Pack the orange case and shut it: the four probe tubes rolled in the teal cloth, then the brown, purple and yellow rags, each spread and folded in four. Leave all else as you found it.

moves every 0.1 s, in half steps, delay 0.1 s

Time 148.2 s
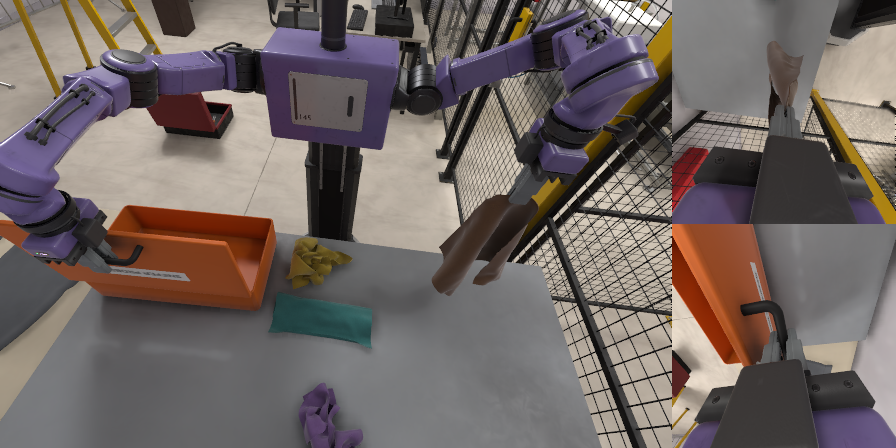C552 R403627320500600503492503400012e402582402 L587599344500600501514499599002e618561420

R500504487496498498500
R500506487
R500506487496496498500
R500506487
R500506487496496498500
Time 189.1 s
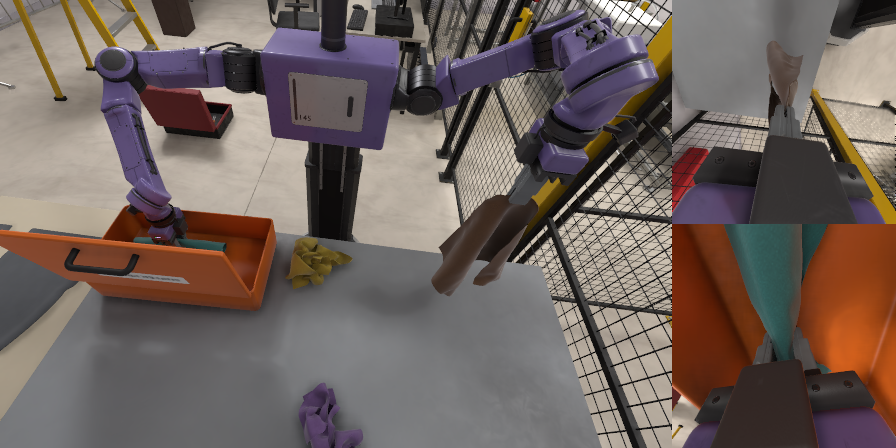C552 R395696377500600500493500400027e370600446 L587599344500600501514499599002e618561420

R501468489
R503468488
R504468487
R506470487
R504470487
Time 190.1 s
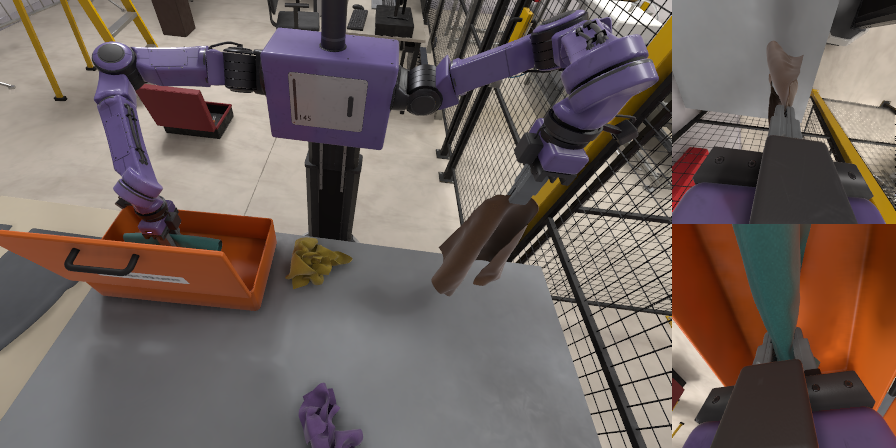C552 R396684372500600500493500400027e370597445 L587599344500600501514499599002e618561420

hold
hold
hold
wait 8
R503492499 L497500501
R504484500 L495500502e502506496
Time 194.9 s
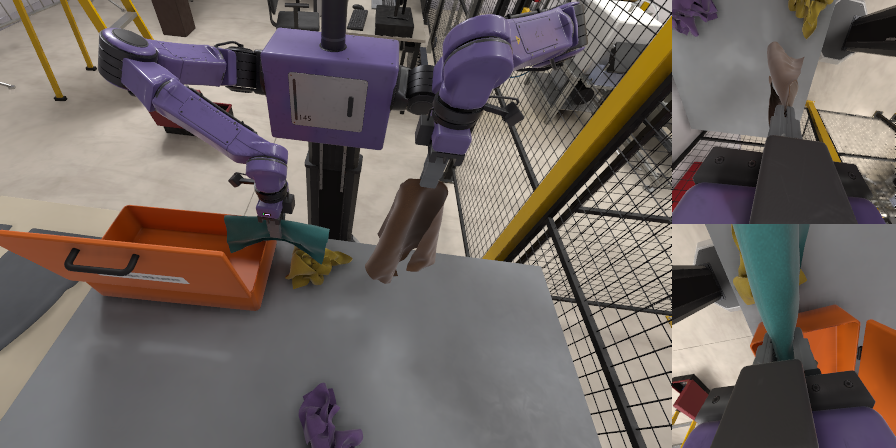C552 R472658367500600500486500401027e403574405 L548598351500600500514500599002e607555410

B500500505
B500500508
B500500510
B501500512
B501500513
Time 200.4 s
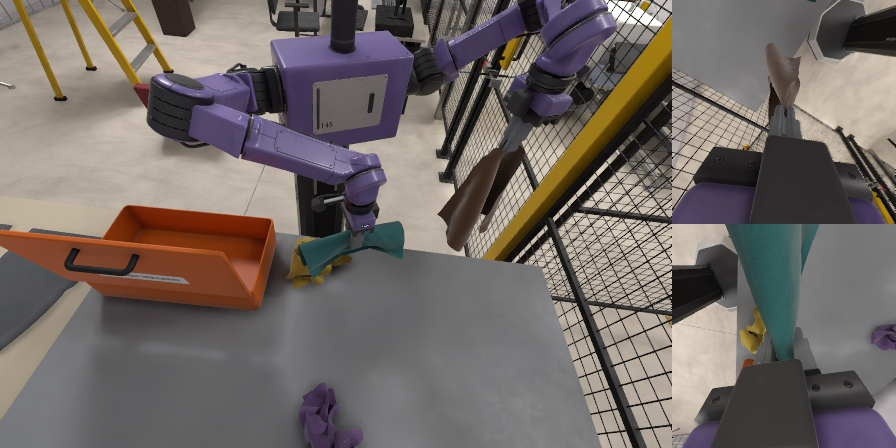C552 R521658361500600500531500405026e443574364 L596598381500600500469500595002e623555460

B500500517
B501500517
B501500515
B500500514
B500500512
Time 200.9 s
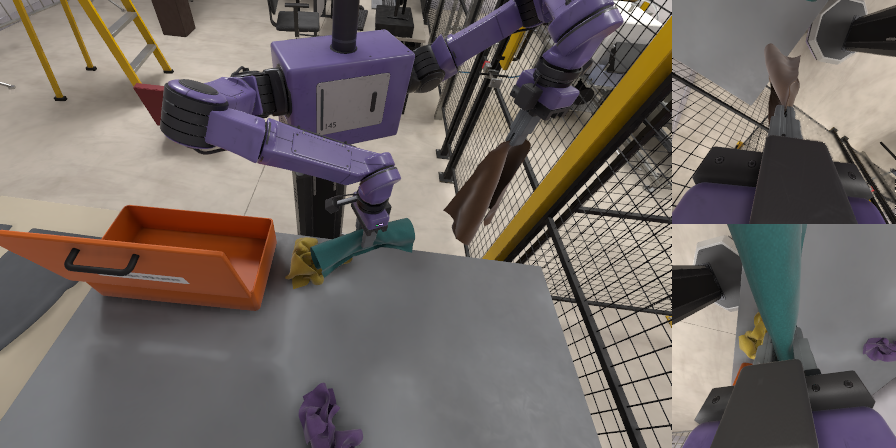C552 R527658362500600500537500407026e449574360 L601598386499600500463500593002e623555467

B501500510
B501500508
B500500507
hold
B500500502
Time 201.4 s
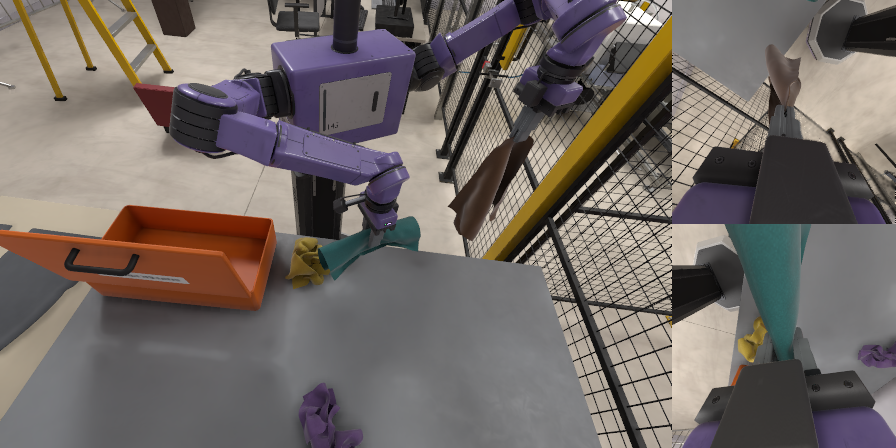C552 R530658362500600500540500408026e452574358 L603598389499600500460500592002e623555470

hold
B500500503
B500500506
B500500509
B501500510
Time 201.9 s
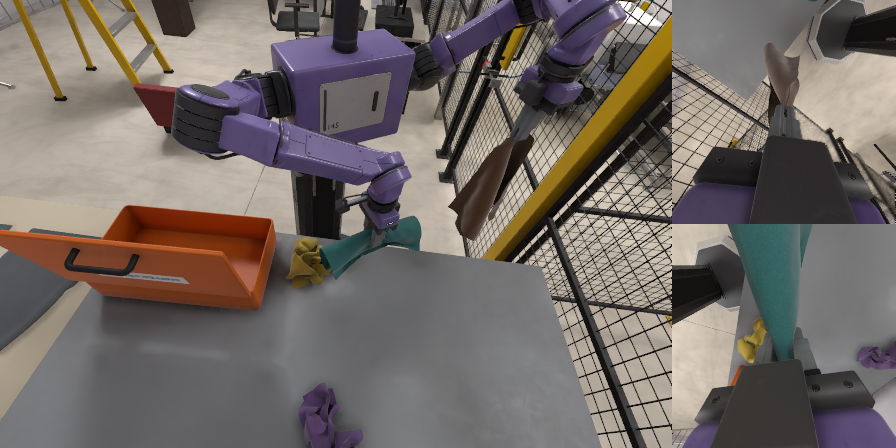C552 R532658363500600500541500409026e453574358 L604598390500600500459500591002e623555471

B501500512
B500500514
B500500515
B501500516
B501500517
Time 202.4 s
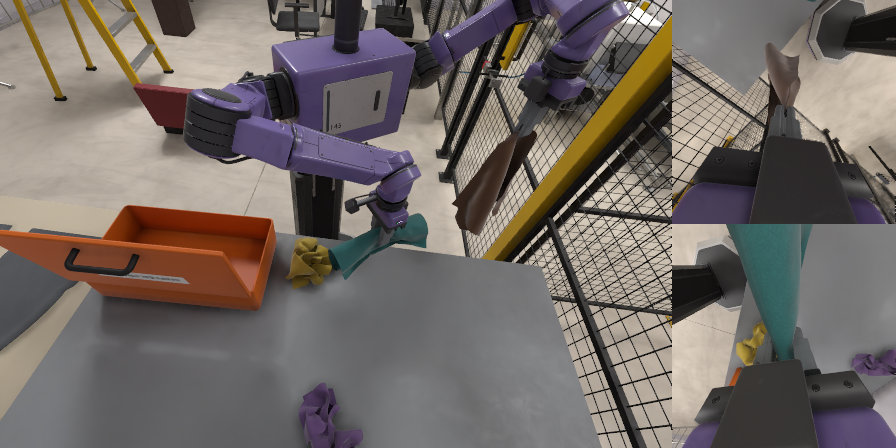C552 R537658364500600500545500411026e458574355 L608598395500600500455500589002e623555477

B500500517
B500500517
B501500517
B501500516
B500500515
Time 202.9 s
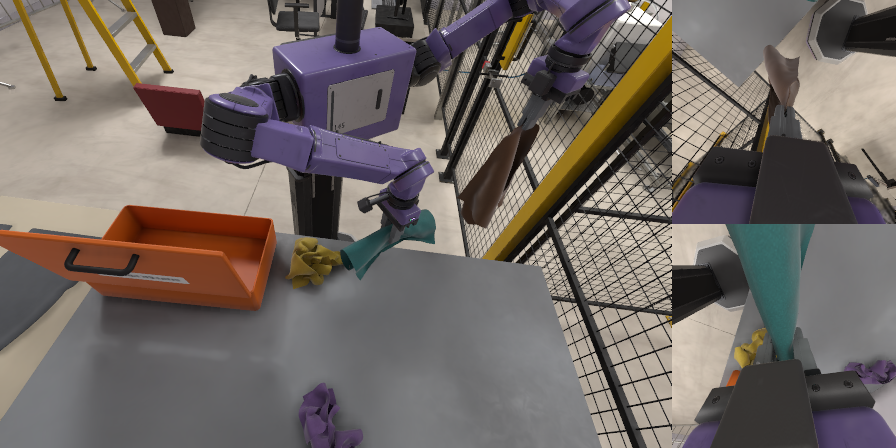C552 R544658366500600500551500414026e467574352 L613598402500600500449500586002e622555485

B500500513
B501500512
B501500510
B500500508
B500500505
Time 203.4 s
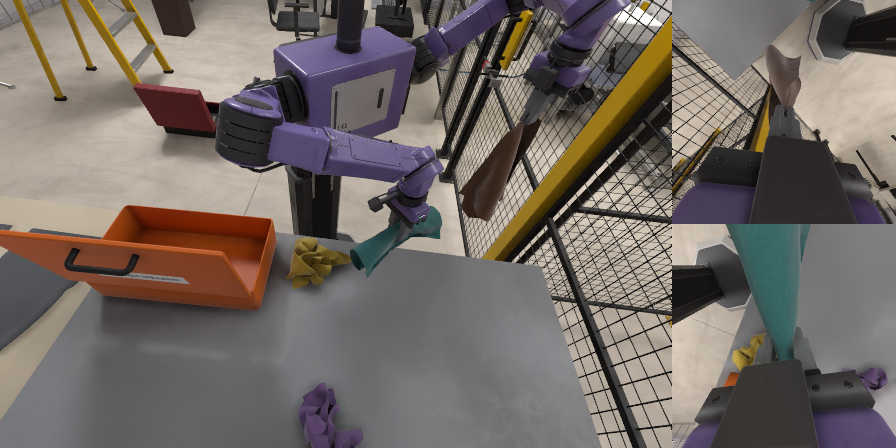C552 R548658368500600500555500416026e472574350 L616598407500600500445500583002e621555490

B500500503
hold
B500500502
B500500504
B500500507
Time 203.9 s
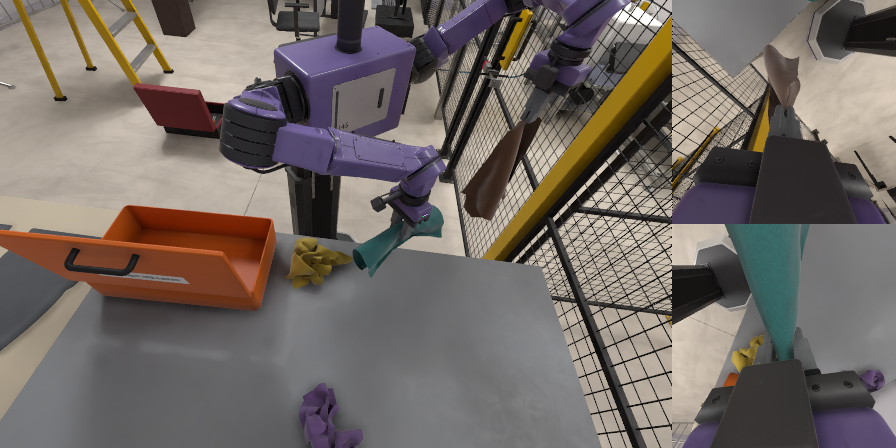C552 R549658368500600500556500417026e473574350 L616598408500600500444500583002e621555491

B500500509
B501500510
B501500512
B500500514
B500500516
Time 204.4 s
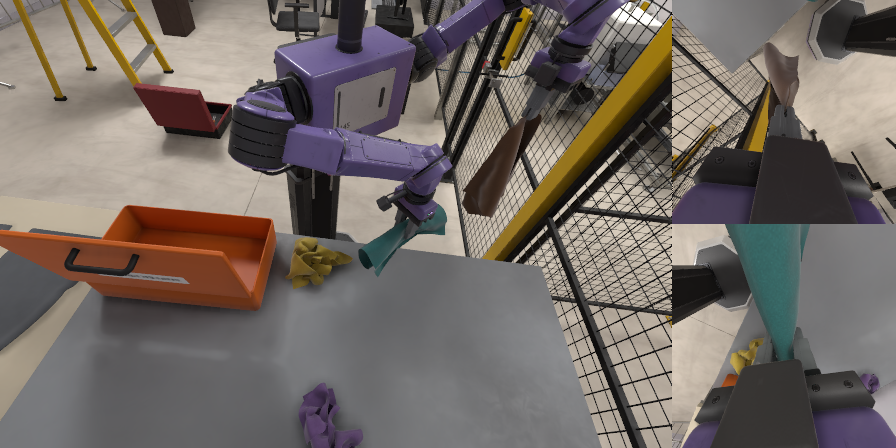C552 R553658370500600500559500419026e478574348 L619598412500600500441500581002e620555496

B501500516
B501500517
B500500517
B500500517
B501500516
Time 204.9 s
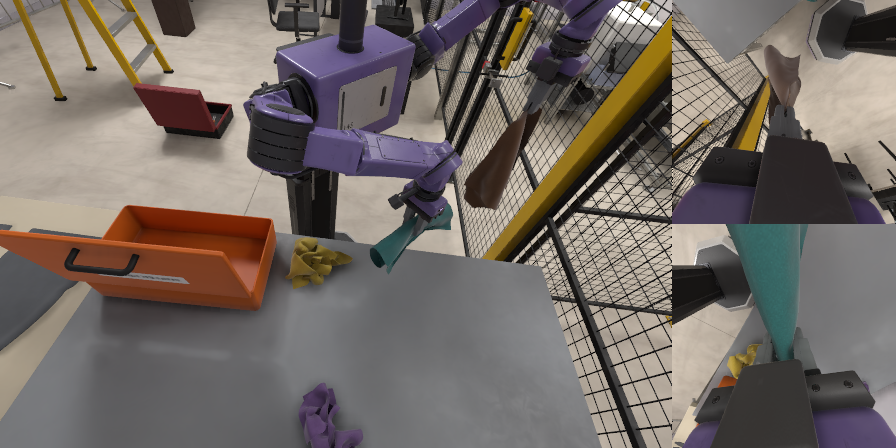C552 R559658373500600500564500423026e486574347 L622598419500600500436500577002e618555503

B501500516
B501500515
B500500514
B500500512
B500500510
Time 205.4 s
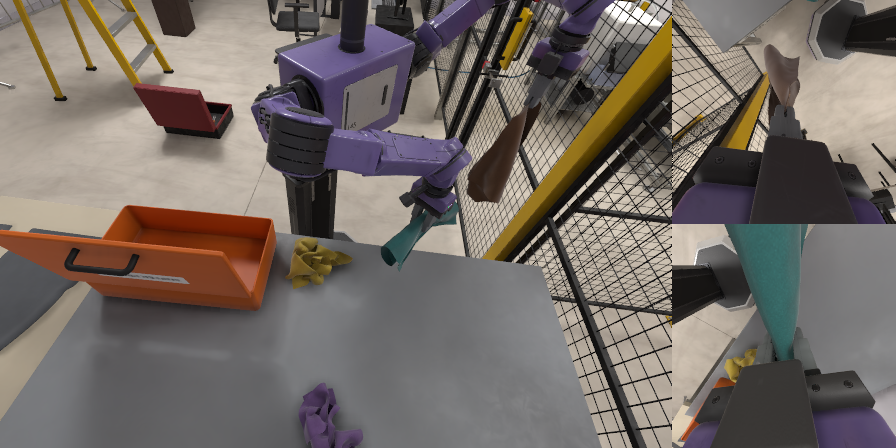C552 R565658376500600500568500427026e493574346 L625598425499600500432500573002e616555508

B501500508
B500500506
B500500504
hold
B500500502
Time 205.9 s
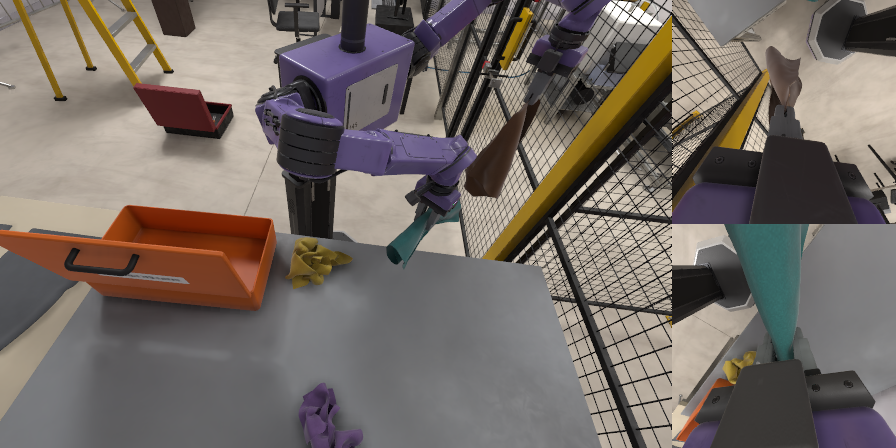C552 R567658377500600500570500428026e495574345 L626598428500600500430500571002e615555511

B500500505
B501500509
B501500511
B500500513
B500500515
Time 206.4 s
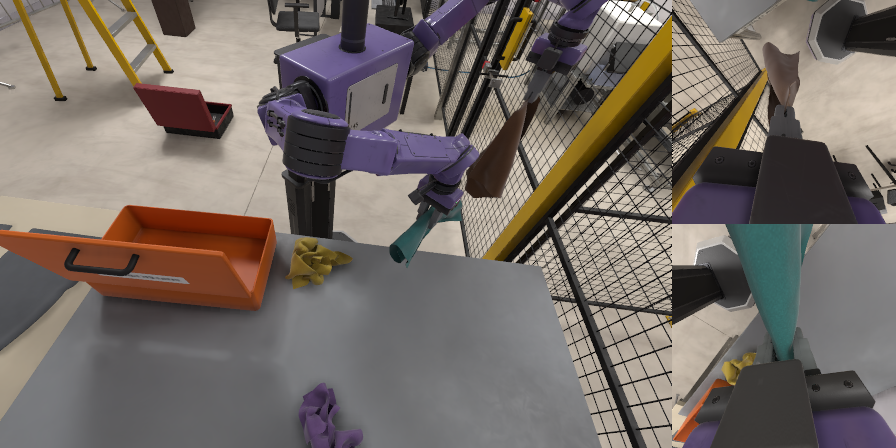C552 R569658379500600500572500430026e499574345 L627598431500600500428500570002e614555514

B501500517
B501500517
B500500515
B500500513
B500500512
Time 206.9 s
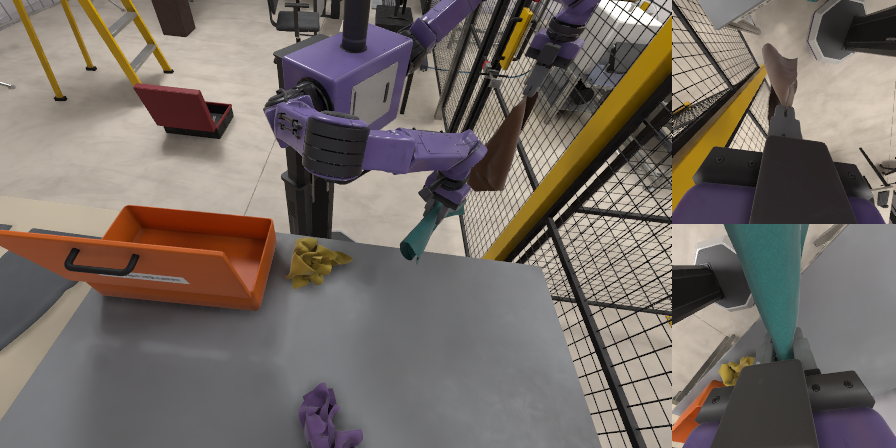C552 R574658382500600500575500434026e505574345 L628598438500600500424500566002e611555519

B501500509
B500500506
hold
B501500500
B503500499
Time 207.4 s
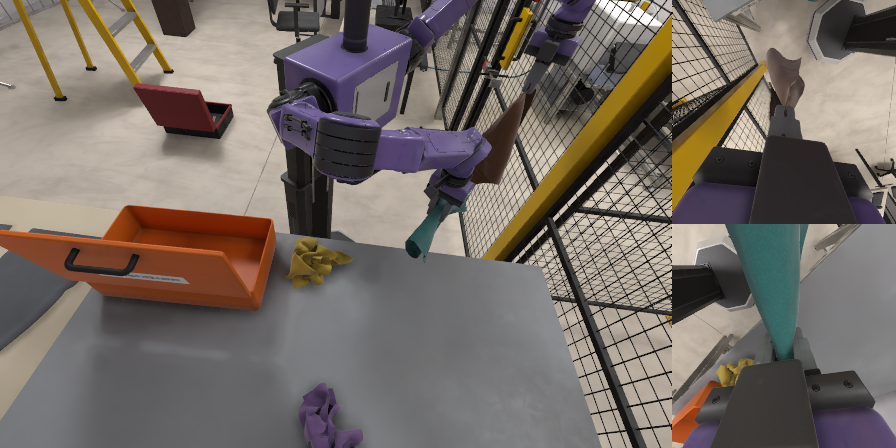C552 R577658384500600500577500437026e509574344 L629598441500600500423500563002e610555522

B504500499
B505500500
B507500500
B508500500
B509500500
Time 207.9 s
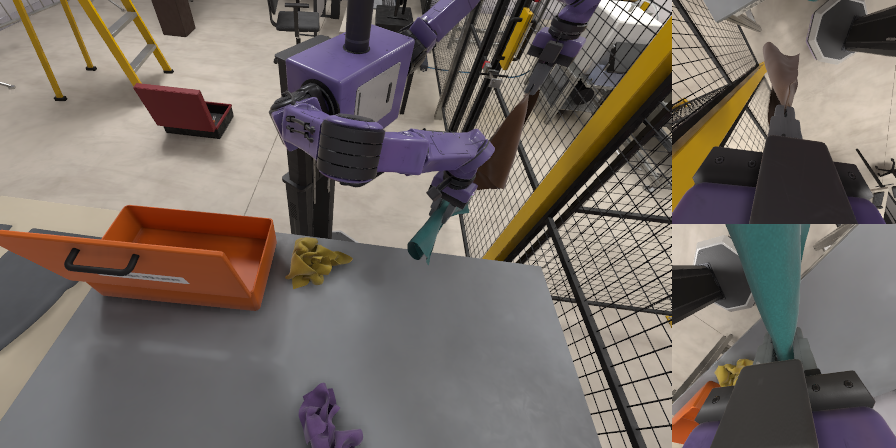C552 R578658383500600500577500437026e510574343 L631598440500600500423500563002e612555520

B510500500
B510500500
B510500500
B510500500
B510500500
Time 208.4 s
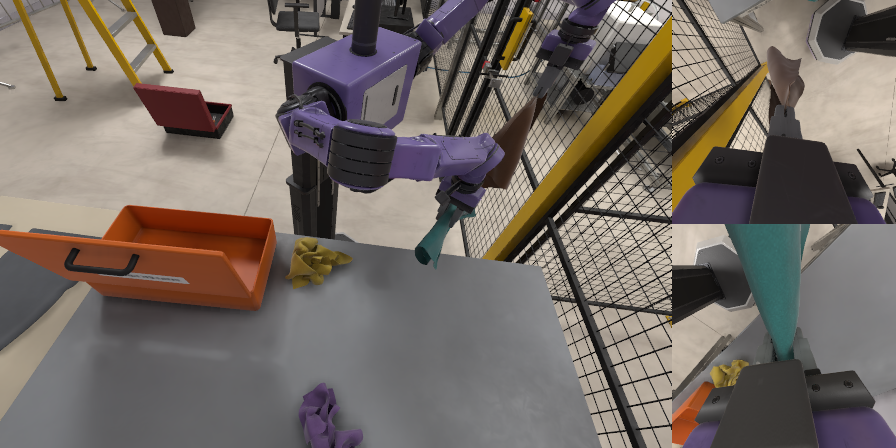C552 R582658379500600500577500437026e514574340 L635598436500600500423500563002e616555517

B509500500
B508500500
B507500500
B506500500
B504500500
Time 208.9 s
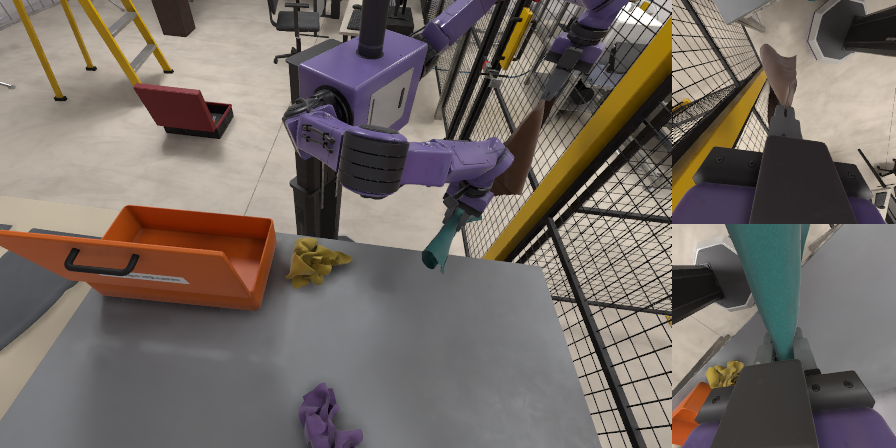C552 R586658376500600500577500437026e519574336 L639598433500600500423500563002e620555514

hold
B501500500
B502500500
B503500500
B504500500
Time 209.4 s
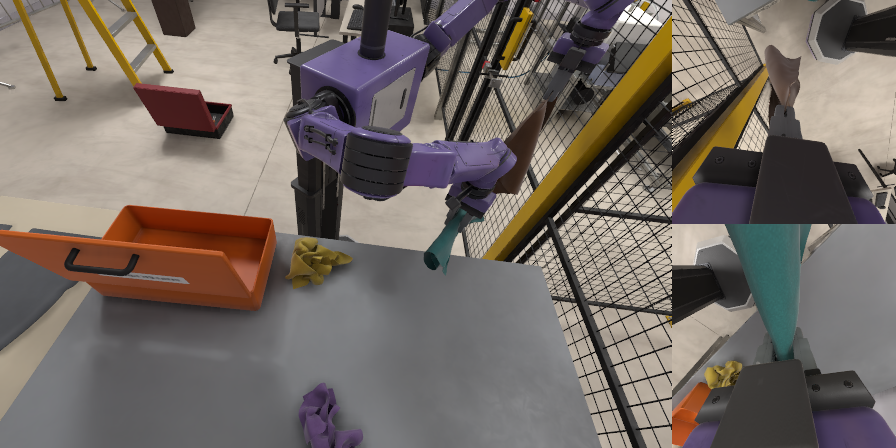C552 R587658376500600500577500437026e520574336 L640598433500600500423500563002e621555513

B505500500
B507500500
B509500500
B509500500
B510500500
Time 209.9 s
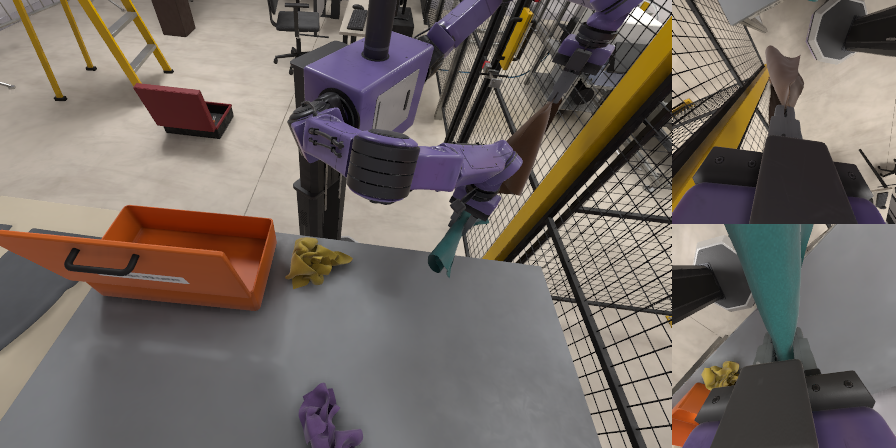C552 R590658374500600500577500437026e522574334 L642598431500600500423500563002e623555511

B510500500
B510500500
B510500500
B510500500
B509500500
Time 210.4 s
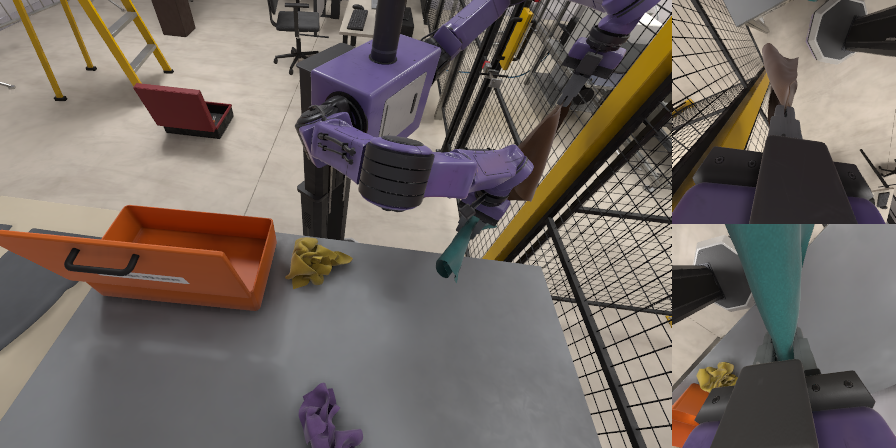C552 R594658370500600500577500437026e526574331 L647598427500600500423500563002e627555508

B508500500
B507500500
B505500500
B504500500
hold
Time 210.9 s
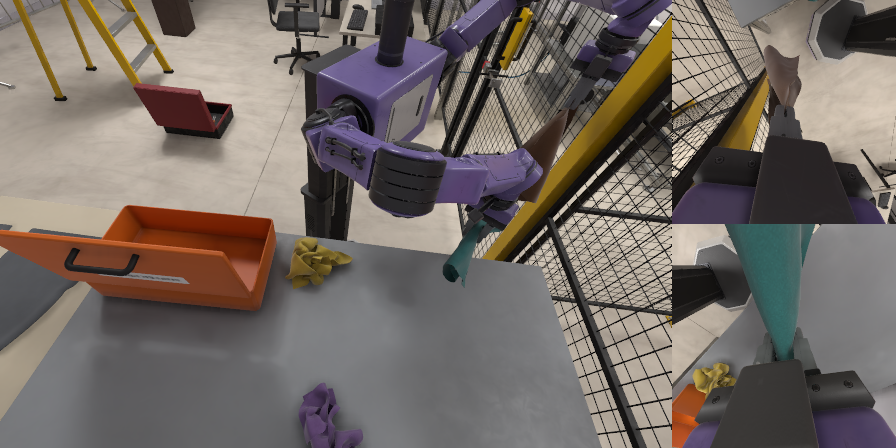C552 R597658367500600500577500437026e529574328 L650598424500600500423500563002e631555505

hold
B501500500
B503500500
B505500500
B506500500
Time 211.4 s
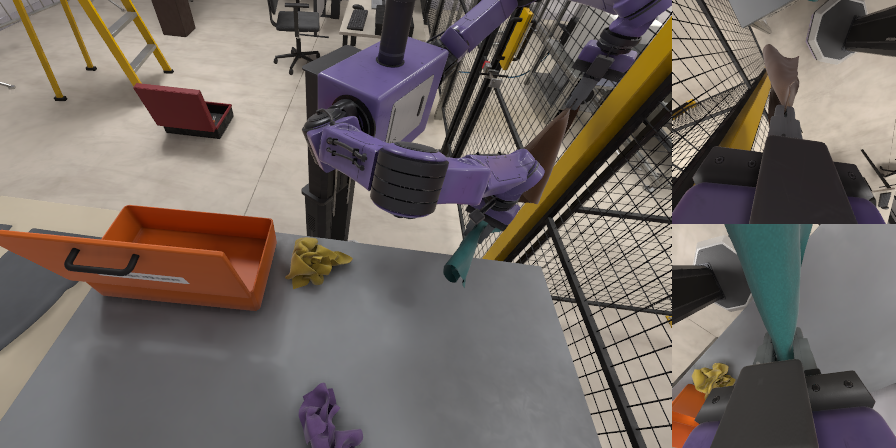C552 R598658367500600500577500437026e530574327 L650598424500600500423500563002e631555505

B507500500
B508500500
B509500500
B510500500
B510500500
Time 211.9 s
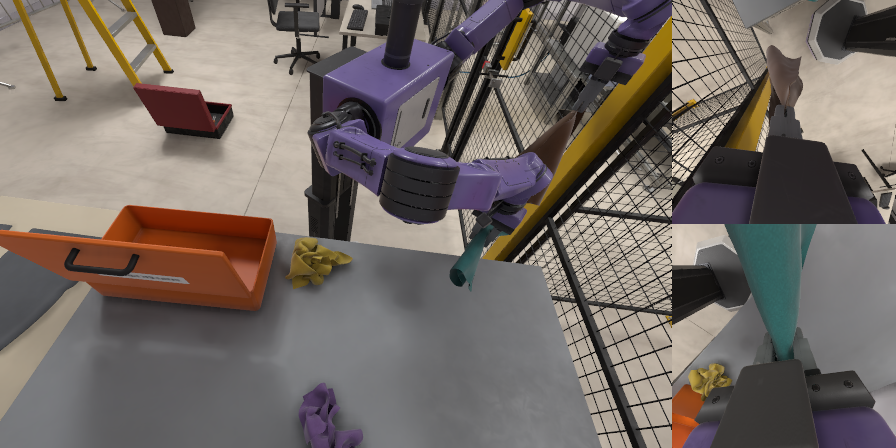C552 R601658364500600500577500437026e534574324 L654598421500600500423500563002e635555502

B510500500
B510500500
B510500500
B509500500
B508500500
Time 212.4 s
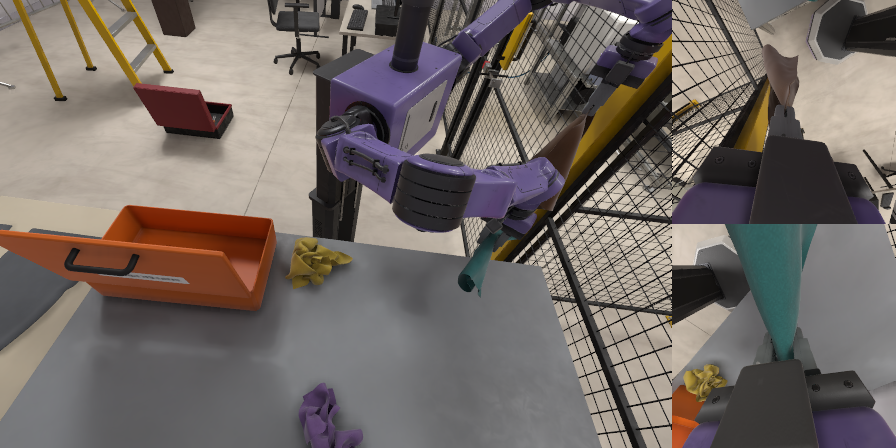C552 R605658361500600500577500437026e537574321 L658598418500600500423500563002e639555499

B507500500
B505500500
B503500500
hold
B502500500
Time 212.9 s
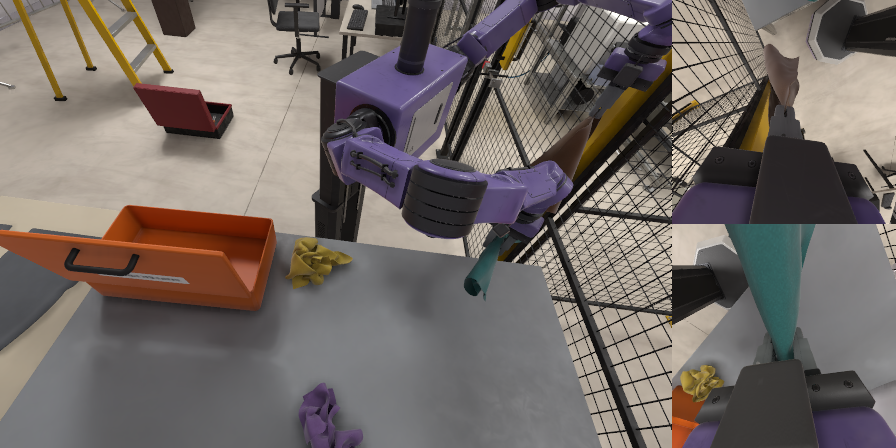C552 R608658359500600500577500437026e540574319 L661598416500600500423500563002e641555497

B503500500
B506500500
B508500500
B508500500
B507500500
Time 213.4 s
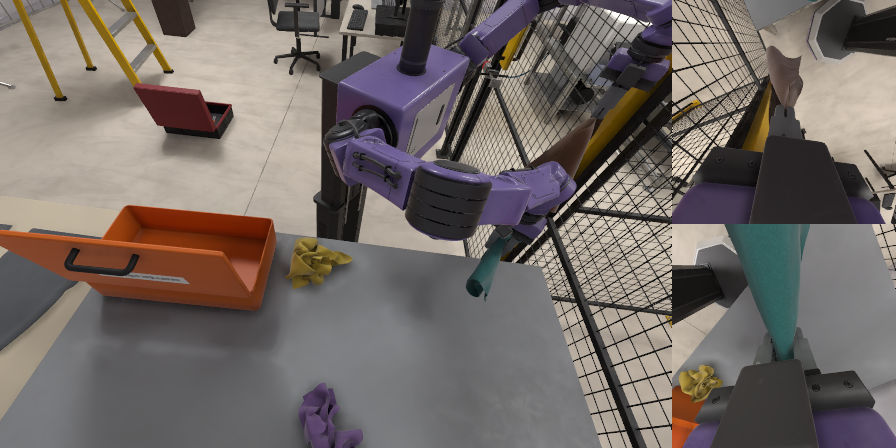C552 R610658357500600500577500437026e542574317 L663598414500600500423500563002e644555495

B505500500
hold
B501500499
B500500497
B500500495
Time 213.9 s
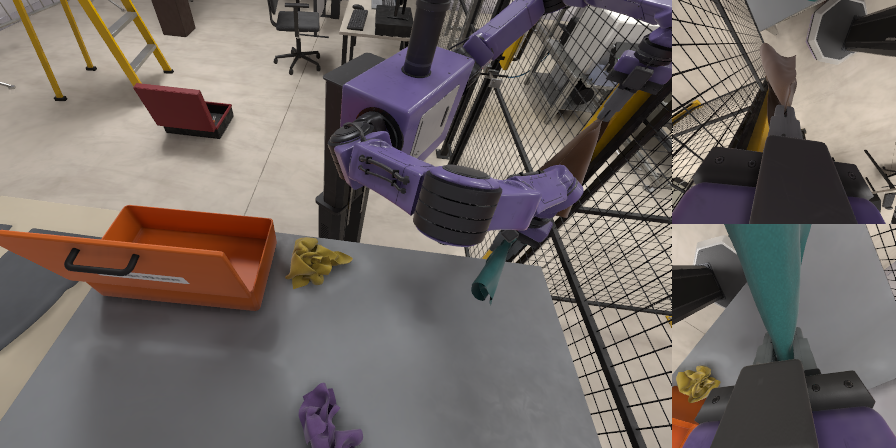C552 R611658356500600500577500436026e543574317 L664598413500600500423500563002e645555494

B500500493
B500500491
B500500490
B501500489
B501500487
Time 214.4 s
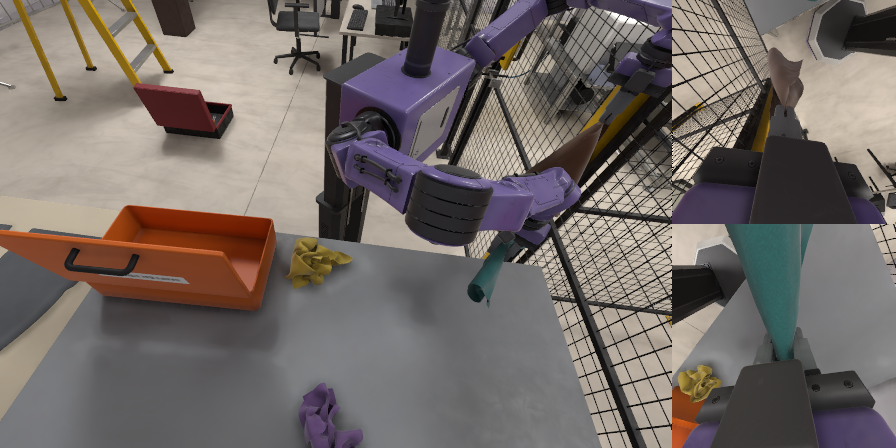C552 R609658354500600500575500434026e539574316 L663598409500600500425500566002e647555490

B500500485
B500500484
B501500484
B501500484
B500500483
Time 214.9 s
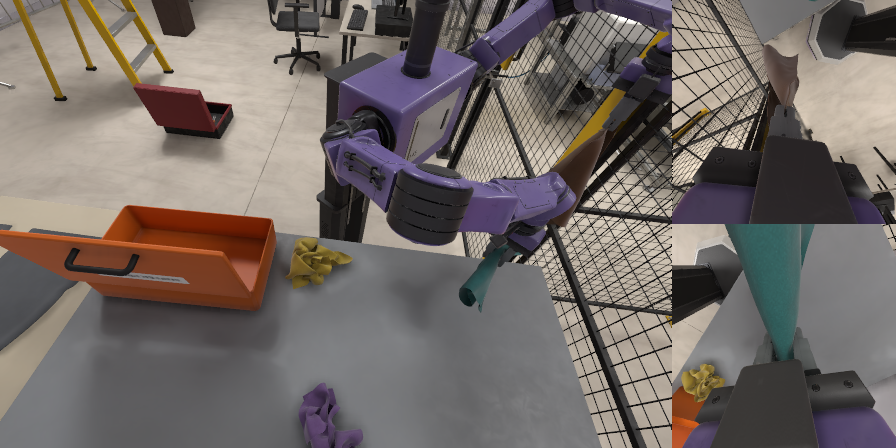C552 R605658350500600500572500430026e534574317 L662598403500600500428500569002e649555485

B500500482
B501500482
B501500483
B501500483
B500500484
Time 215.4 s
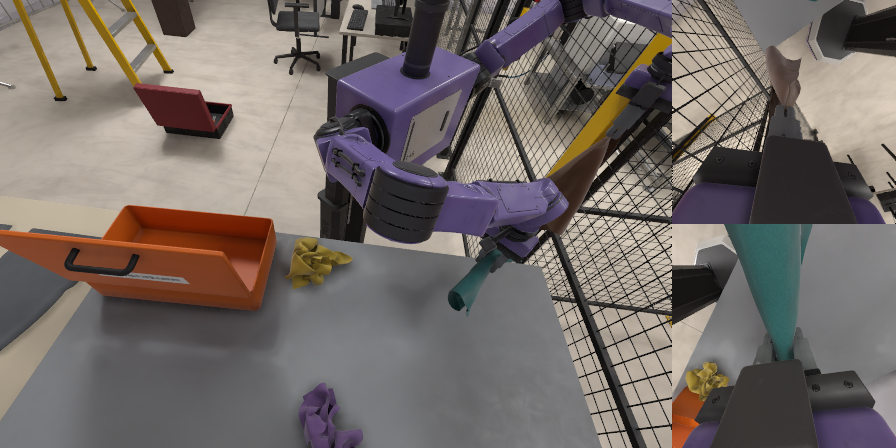C552 R599658346500600500567500426026e525574317 L660598394500600500433500574002e653555476

B500500485
B501500486
B501500487
B500500488
B500500489
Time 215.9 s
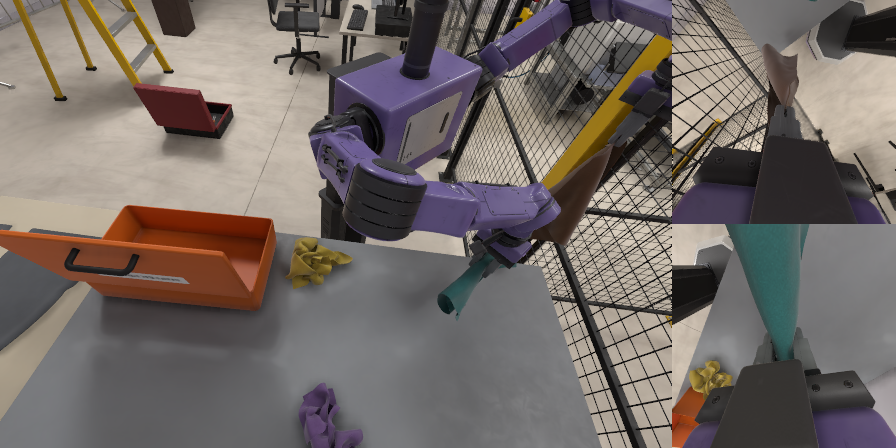C552 R594658343500600500563500422026e519574318 L657598388500600500437500578002e655555470

B500500491
B500500493
B500500495
hold
B500500499
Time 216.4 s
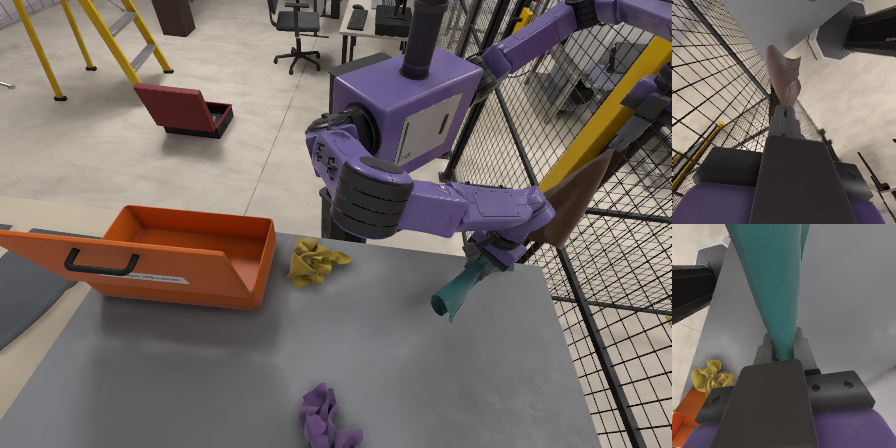C552 R591658341500600500560500420026e516574319 L656598384500600500439500580002e656555468

B500500499
B501500497
B501500494
B500500492
B500500490
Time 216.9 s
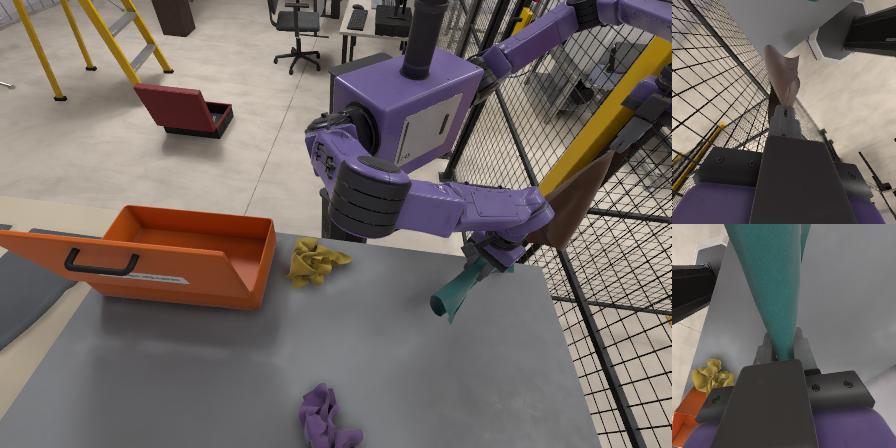C552 R590658341500600500559500420026e514574319 L656598383500600500440500580002e657555466

B500500489
B500500487
B501500485
B501500484
B501500484
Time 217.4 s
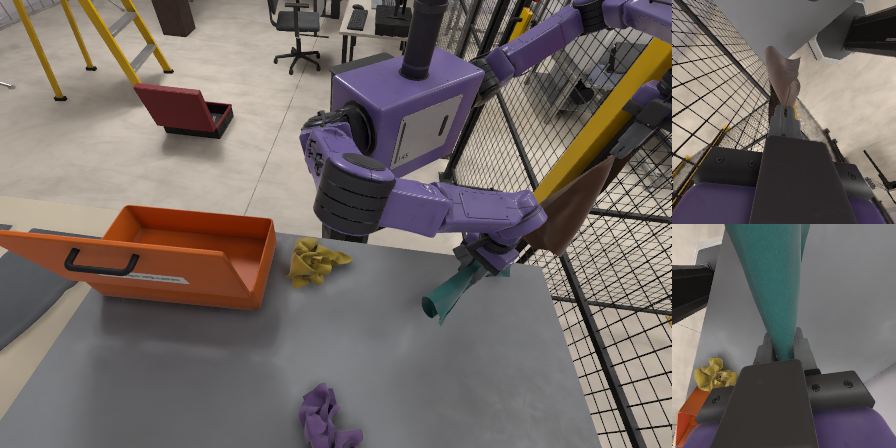C552 R586658339500600500556500417026e510574320 L653598378500600500444500583002e658555461

B500500483
B500500482
B501500483
B501500484
B500500484
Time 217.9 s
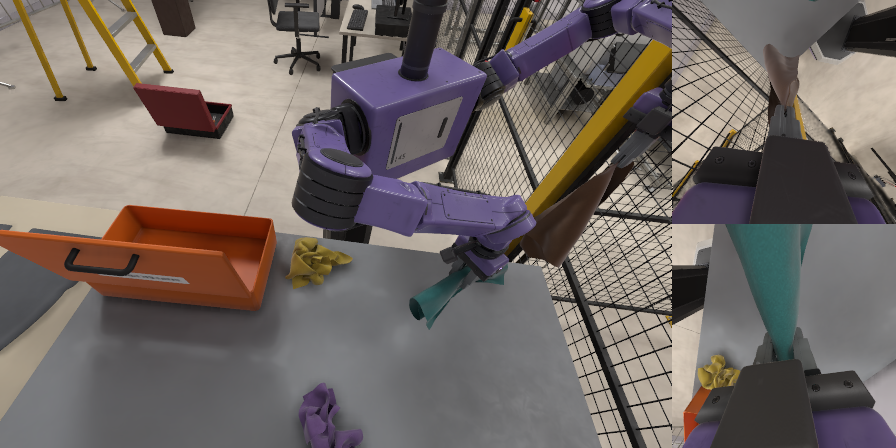C552 R580658336500600500551500414026e503574322 L649598371500600500449500586002e659555453

B500500484
B501500486
B501500488
B500500490
B500500491
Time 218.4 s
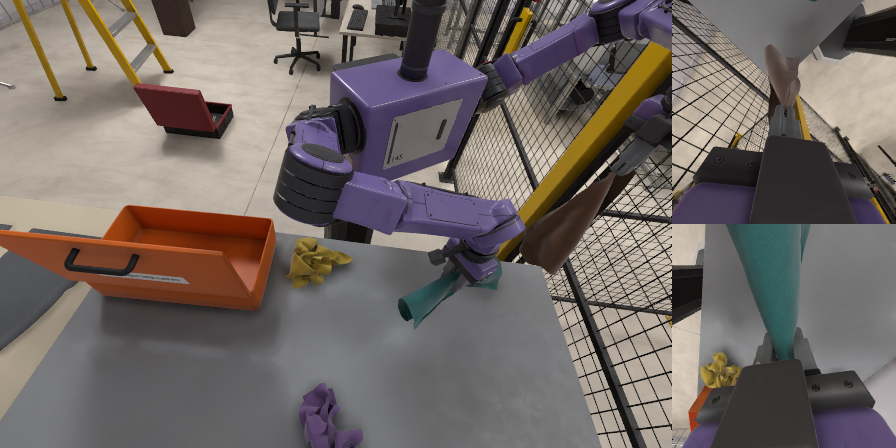C552 R574658333500600500545500411026e496574324 L646598364500600500454500589002e660555446

B500500493
B500500496
B500500498
hold
B500500498
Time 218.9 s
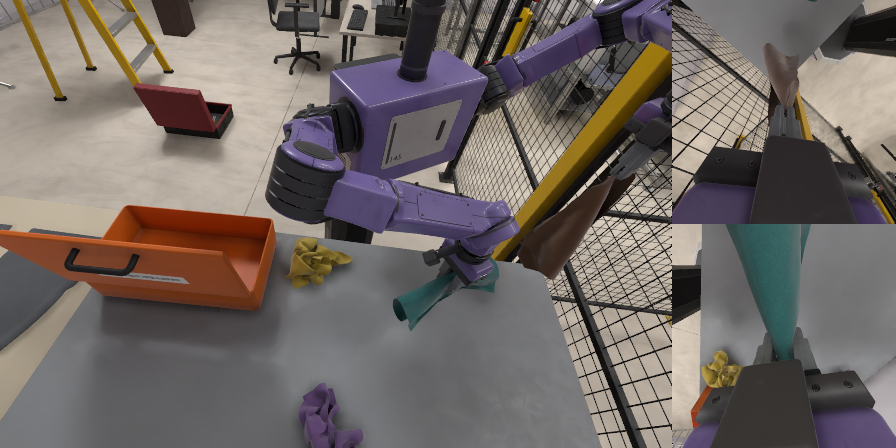C552 R573658333500600500544500410026e494574325 L644598362500600500456500590002e660555444

B500500495
B501500492
B501500491
B500500489
B500500487
